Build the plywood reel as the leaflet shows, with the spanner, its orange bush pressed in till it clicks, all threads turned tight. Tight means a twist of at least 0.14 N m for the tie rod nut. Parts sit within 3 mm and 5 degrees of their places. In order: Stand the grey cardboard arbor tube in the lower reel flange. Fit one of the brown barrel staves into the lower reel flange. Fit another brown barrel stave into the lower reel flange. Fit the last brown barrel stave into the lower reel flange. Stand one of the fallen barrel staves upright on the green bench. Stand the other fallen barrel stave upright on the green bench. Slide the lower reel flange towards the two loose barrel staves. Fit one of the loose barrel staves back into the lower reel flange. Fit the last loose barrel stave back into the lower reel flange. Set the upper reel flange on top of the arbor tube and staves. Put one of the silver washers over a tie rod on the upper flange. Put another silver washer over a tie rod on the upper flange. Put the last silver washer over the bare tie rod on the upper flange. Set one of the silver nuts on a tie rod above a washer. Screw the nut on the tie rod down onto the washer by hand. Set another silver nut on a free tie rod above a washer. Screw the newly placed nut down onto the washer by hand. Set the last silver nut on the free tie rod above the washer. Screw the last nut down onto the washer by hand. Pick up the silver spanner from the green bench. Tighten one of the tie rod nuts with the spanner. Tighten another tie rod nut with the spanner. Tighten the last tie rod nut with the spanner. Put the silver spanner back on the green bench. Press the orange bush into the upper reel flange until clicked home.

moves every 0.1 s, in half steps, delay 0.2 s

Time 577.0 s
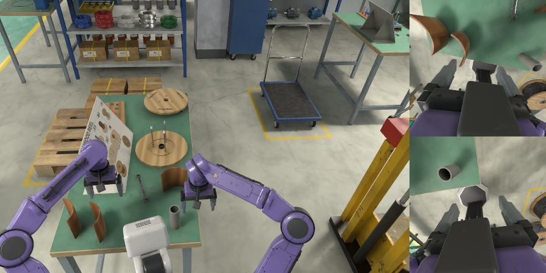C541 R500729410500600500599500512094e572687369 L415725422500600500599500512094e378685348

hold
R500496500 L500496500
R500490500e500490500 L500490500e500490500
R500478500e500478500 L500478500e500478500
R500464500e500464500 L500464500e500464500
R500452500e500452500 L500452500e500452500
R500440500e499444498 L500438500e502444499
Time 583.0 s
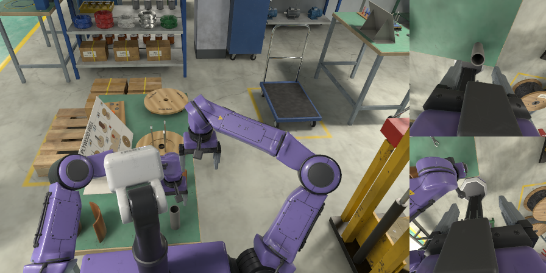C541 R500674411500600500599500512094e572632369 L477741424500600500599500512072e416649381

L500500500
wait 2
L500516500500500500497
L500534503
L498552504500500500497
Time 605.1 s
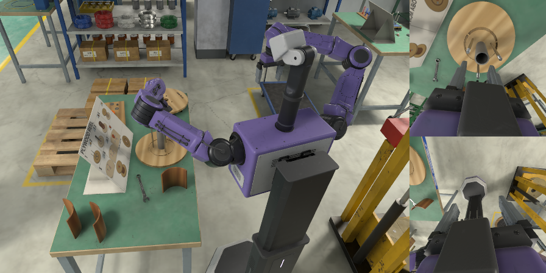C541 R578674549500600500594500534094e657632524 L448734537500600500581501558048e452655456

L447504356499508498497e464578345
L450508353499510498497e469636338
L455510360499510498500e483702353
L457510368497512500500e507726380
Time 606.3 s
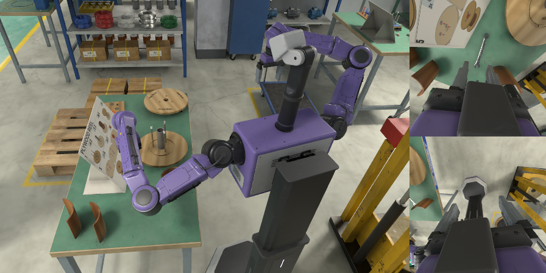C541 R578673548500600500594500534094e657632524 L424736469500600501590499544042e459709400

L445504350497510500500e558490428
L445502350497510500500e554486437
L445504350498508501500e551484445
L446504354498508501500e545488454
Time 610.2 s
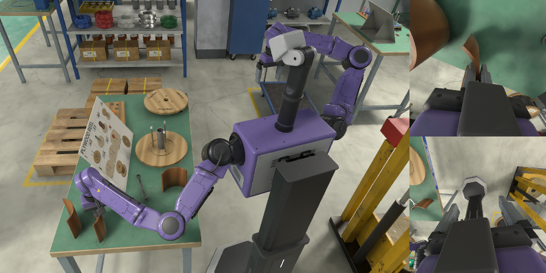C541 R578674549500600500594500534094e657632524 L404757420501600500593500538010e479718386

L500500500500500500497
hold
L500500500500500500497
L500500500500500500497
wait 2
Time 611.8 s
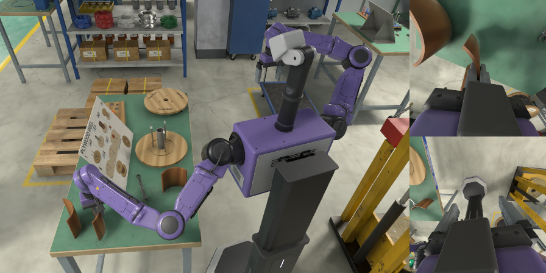C541 R578674549500600500594500534094e657632524 L405747421500600500593500537009e477712384

L553428599500506500500e475446497
L562446614500506500500e471450505
L568458625500506500500e466456514
L571464628502508499500
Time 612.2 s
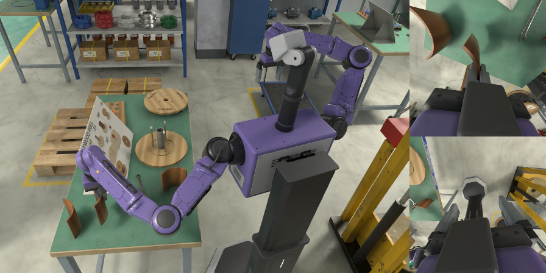C541 R578674549500600500594500534094e657632524 L411734434500600499594501534009e473703383

L572466629500508497500
L572466629500508497500
L572466629500508497500
L572466629502508499500
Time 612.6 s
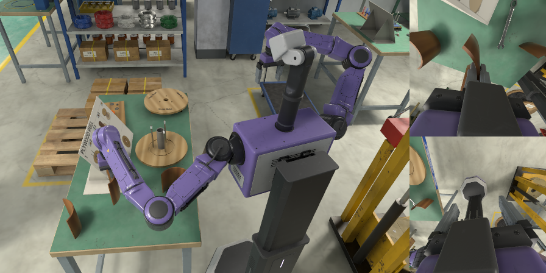C541 R578674549500600500594500534094e657632524 L420729451500600499595500531009e466696387

L572466629502508499500
L572466629502508499500
L572466629500508500500
L572466629500508500500
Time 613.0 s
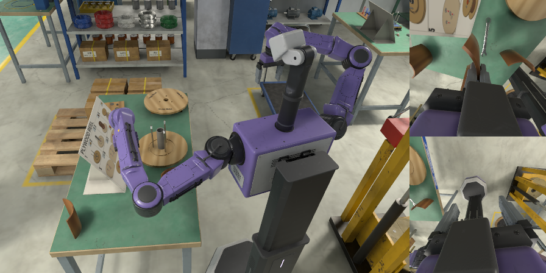C541 R578674549500600500594500534094e657632524 L431723471500600499596500527009e457689397

L572466629500508500500
L572466629502508499500
L572466629502508499500
L571466628503508500500
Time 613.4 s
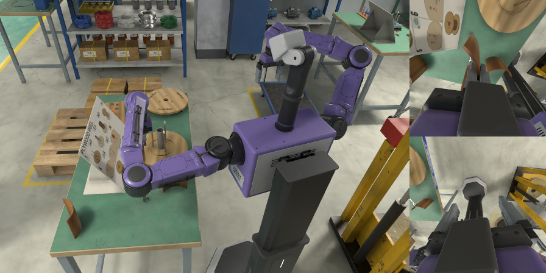C541 R578674549500600500594500534094e657632524 L443718494500600499598500522009e448684414

L571464628503508500500
L571464628503508500500
L571464628502508499500
L571466628500508500500
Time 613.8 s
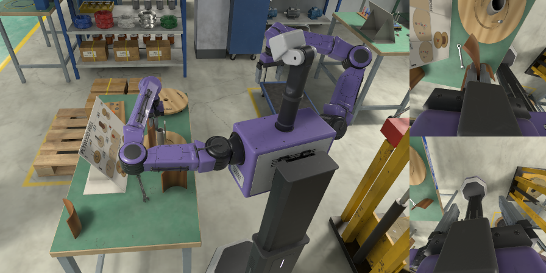C541 R578674549500600500594500534094e657632524 L453713512500600499598500518009e444678434

L568472625501508502500
L563484616501508502500
L553514596503508500500e526498594
L540548573503508500500e519520569
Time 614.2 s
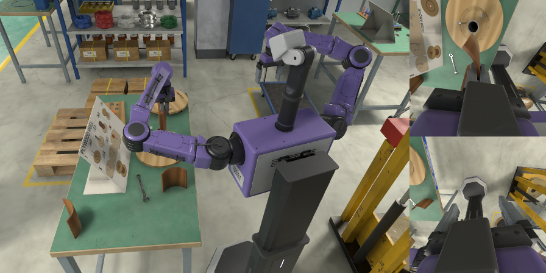C541 R578674549500600500594500534094e657632524 L465708534501600498599500513009e447672455

L524590547503508500500e508540539
L511620527e500552516
L502638512502506499500e495562504
L498644504e493562495
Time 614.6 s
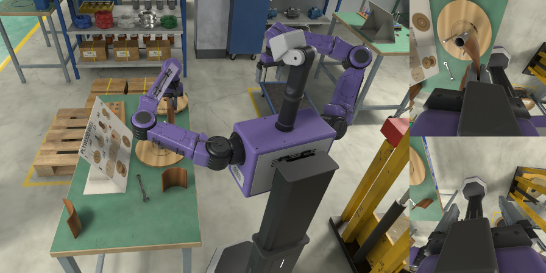C541 R578674549500600500594500534094e657632524 L470716543500600499600500510009e449676464

L497640500503506500500e497560492
L496628498
L492600496
L486570496
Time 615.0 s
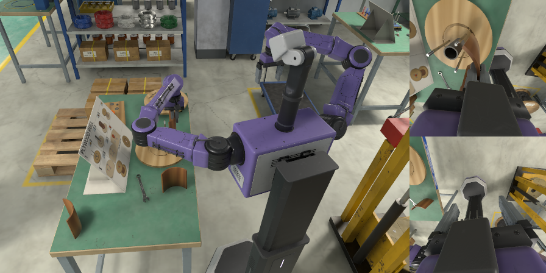C541 R578674549500600500594500534094e657632524 L470738544501600499600499507009e448686464

L486540496
L490520497500500500500
hold
hold
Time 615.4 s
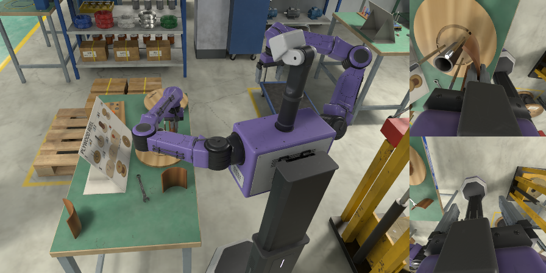C541 R578674549500600500594500534094e657632524 L469749544501600500600499506009e448689463

hold
hold
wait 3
L497508500501502502500
L493516498500502503500
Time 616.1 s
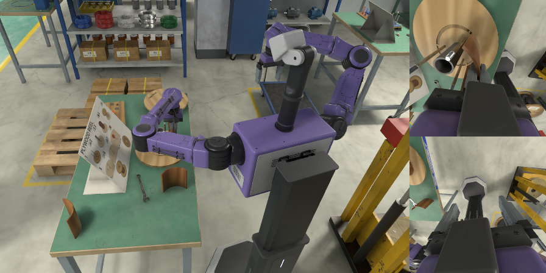C541 R578674549500600500594500534094e657632524 L468750544501600500600499506009e448689463

L493522498
L496522498
L497520500
L500520500
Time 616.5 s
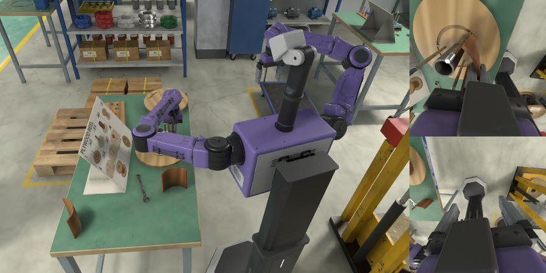C541 R578674549500600500594500534094e657632524 L467753544500600499600500505009e448690463

hold
hold
hold
hold
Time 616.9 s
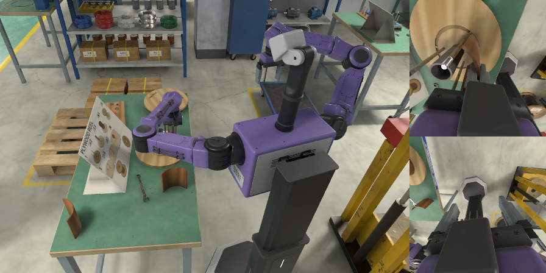C541 R578674549500600500594500534094e657632524 L467755544500600499600500505009e448690463

L499502498500500500519
hold
hold
hold
L500486500
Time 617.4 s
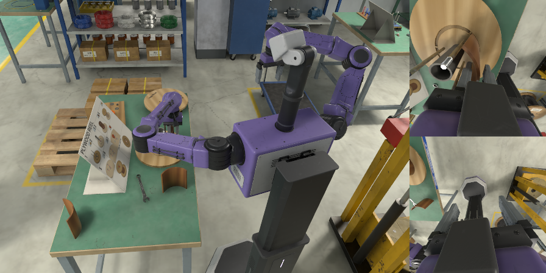C541 R578674549500600500594500534094e657632524 L467755544500600499600500505028e448690463

L500464500e499494498
L500432500500500500514e498484497
L499404498
L490384487500498500500
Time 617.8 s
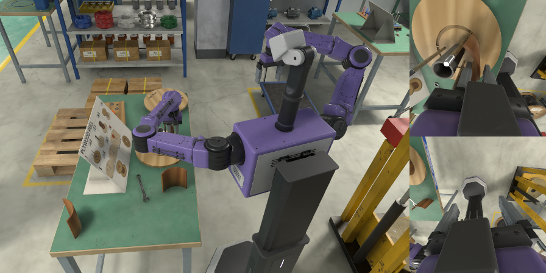C541 R578674549500600500594500534094e657632524 L467749544500600500600500505042e448689462

L479376471500496500500
L459388445500494500500
L441412419500492500500
L425442399499490498500e479488397
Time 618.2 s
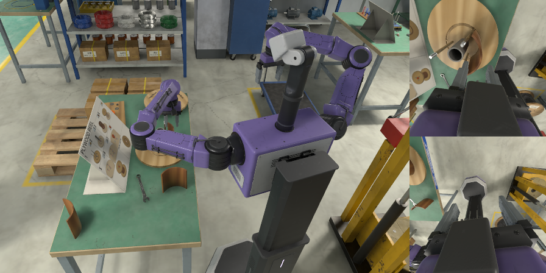C541 R578674549500600500594500534094e657632524 L464731539499600500600501507042e446682458

L414468385499490498500e484500383
L410484380499490498500e490508375
L409494376497490500500e499510373
L409496376497490500500
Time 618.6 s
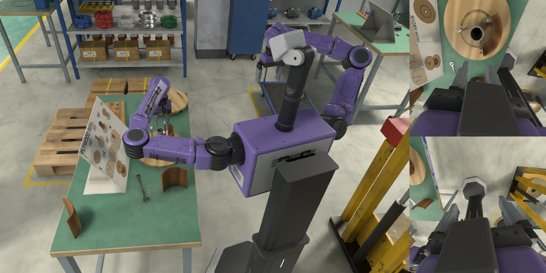C541 R578674549500600500594500534094e657632524 L452725524500600500599500512042e444681441

L409498376498490501500
L409498376500490500500
L408498374500490500500
L408500374499488498500
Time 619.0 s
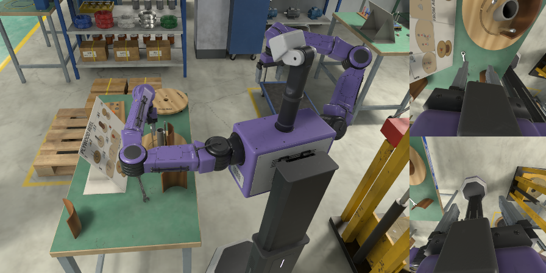C541 R578674549500600500594500534094e657632524 L438725505500600500599500517042e446683422

L408500374497488500500e532508408
L409498376497488500500e534504417
L409498376498490501500
L409496376498490501500
